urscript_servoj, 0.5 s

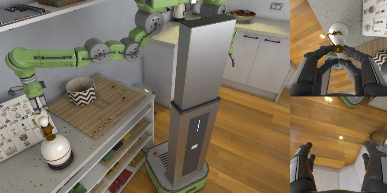R joints 66 5 6 102 63 -151 -49, 232 -541 944, 0 0 -100, 71 71 0, 126, tips 18 -74 147, 18 74 147, -18 74 147, -18 -74 147. L joints 96 44 47 14 132 133 -140, 18 784 1140, 0 0 -100, 100 8 0, 16, tips 18 16 147, 18 -17 146, -18 -6 143, -18 6 142. Torso joints 845. Base. Camera -822 634 1734, 72 -32 -61, -42 -91 -3
servoj([1.1566, 0.0920, 0.1061, 1.7853, 1.0918, -2.6326, -0.8510]) # right
rq_move(0) # right
set_thumb([0.018, -0.074, 0.147]) # right
set_index([0.018, 0.074, 0.147]) # right
set_middle([-0.018, 0.074, 0.147]) # right
set_ring([-0.018, -0.074, 0.147]) # right
servoj([1.6793, 0.7748, 0.8116, 0.2426, 2.2964, 2.3136, -2.4487]) # left
rq_move(222) # left
set_thumb([0.018, 0.016, 0.147]) # left
set_index([0.018, -0.017, 0.146]) # left
set_middle([-0.018, -0.006, 0.143]) # left
set_ring([-0.018, 0.006, 0.142]) # left
set_torso([0.845])
set_base([0.000, 0.000, 0.0000])

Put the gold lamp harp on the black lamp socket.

servoj([1.6793, 0.7613, 0.8011, 0.2579, 2.3091, 2.2952, -2.4368]) # left
rq_move(252) # left
set_thumb([0.018, 0.004, 0.142]) # left
set_index([0.018, 0.000, 0.140]) # left
set_middle([-0.018, -0.001, 0.140]) # left
set_ring([-0.018, 0.001, 0.140]) # left
set_base([0.000, 0.000, 0.0001])
